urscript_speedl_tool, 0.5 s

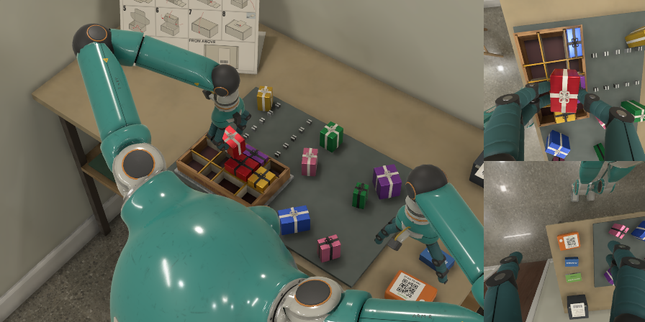R 259 1341 844, -1 100 0, -72 0 70, 126, tips 0 -75 146, 12 74 147, -12 74 147. L -119 1464 1293, -1 99 14, 77 -8 64, 37, tips 0 27 145, 12 -27 146, -12 -27 146. Base. Camera 1620, -5 77 64, 100 6 0

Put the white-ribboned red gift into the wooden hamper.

speedl(in_tool([0.000, 0.000, 0.000, 0.00, 0.00, 0.00]), a=5) # right
rq_move(0) # right
set_thumb([0.000, 0.000, 0.000]) # right
set_index([0.000, 0.000, 0.000]) # right
set_middle([0.000, 0.000, 0.000]) # right
speedl(in_tool([0.113, -0.142, 0.055, -0.04, 0.04, -0.33]), a=5) # left
rq_move(211) # left
set_thumb([0.000, 0.000, 0.000]) # left
set_index([0.000, 0.000, 0.000]) # left
set_middle([0.000, 0.000, 0.000]) # left
set_base([0.000, 0.000, 0.000])
